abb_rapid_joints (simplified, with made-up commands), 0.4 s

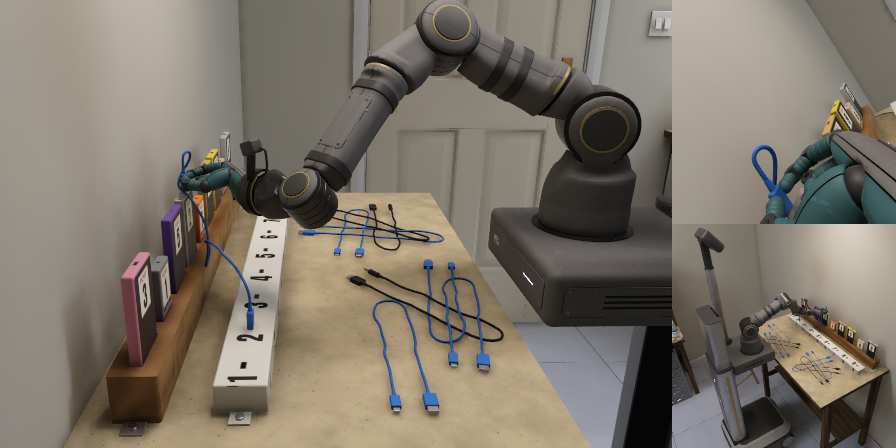R joints 12 57 36 92 43 -81 37, 671 10 1000, 99 -2 -12, -1 -100 5, 1, tips 16 30 91, 16 50 92, 5 37 52. Torso joints 563. Base. Camera 484 907 1243, -4 -94 -33, -100 4 1
MoveAbsJ [12.1,57.2,36.3,91.7,43.2,-81.0,37.4], v10, fine, tool0;
g_MoveTo 0.8;
Set_thumb [16.1,30.4,91.0];
Set_index [15.5,50.1,92.3];
Set_middle [5.4,37.4,52.4];
Set_torso [563.2];
Set_base [0.0,0.0,0.0];

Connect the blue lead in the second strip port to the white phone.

MoveAbsJ [11.8,57.7,36.0,91.3,42.9,-80.9,37.3], v10, fine, tool0;
g_MoveTo 0.0;
Set_thumb [18.2,51.7,75.5];
Set_index [19.6,28.8,76.7];
Set_middle [5.4,37.4,52.3];
Set_base [0.0,-0.2,0.0];
